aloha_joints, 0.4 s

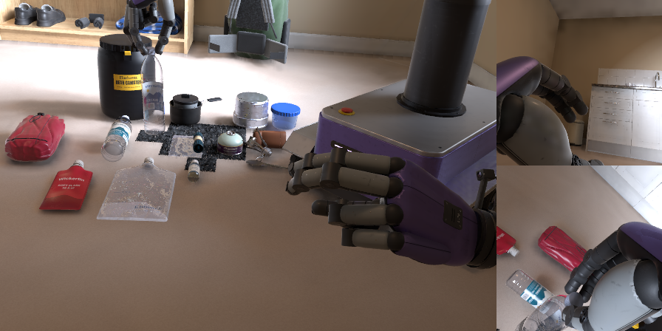R joints -19 44 41 135 33 -73 46, 508 -739 351, 0 1 -100, 82 -57 -1, 19, tips 26 59 217, 41 104 220, 11 104 219, -18 75 98, -39 73 89. L joints 48 44 -49 87 20 34 64, 856 202 366, 33 -90 -29, -68 -1 -74, 87, tips 27 -25 218, 41 -138 219, 11 -138 219, -17 -70 115, -37 -69 104. Torso joints 16. Camera 1433 587 755, -65 -61 -45, -70 71 7
[0.829, 0.776, -0.859, 1.520, 0.354, 0.587, 1.114, 0.52, 0.027, -0.025, 0.218, 0.041, -0.138, 0.219, 0.011, -0.138, 0.219, -0.017, -0.070, 0.115, -0.037, -0.069, 0.104, -0.336, 0.775, 0.718, 2.353, 0.579, -1.281, 0.804, 0.11, 0.026, 0.059, 0.217, 0.041, 0.104, 0.220, 0.011, 0.104, 0.219, -0.018, 0.075, 0.098, -0.039, 0.073, 0.089, 0.016]

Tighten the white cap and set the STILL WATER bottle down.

[0.828, 0.777, -0.857, 1.522, 0.354, 0.585, 1.113, 0.51, 0.026, -0.025, 0.218, 0.041, -0.138, 0.219, 0.011, -0.138, 0.219, -0.017, -0.070, 0.115, -0.036, -0.068, 0.104, -0.354, 0.746, 0.671, 2.311, 0.512, -1.203, 0.792, 0.03, 0.029, 0.088, 0.207, 0.039, 0.088, 0.214, 0.011, 0.092, 0.213, -0.018, 0.076, 0.097, -0.038, 0.073, 0.089, 0.016]
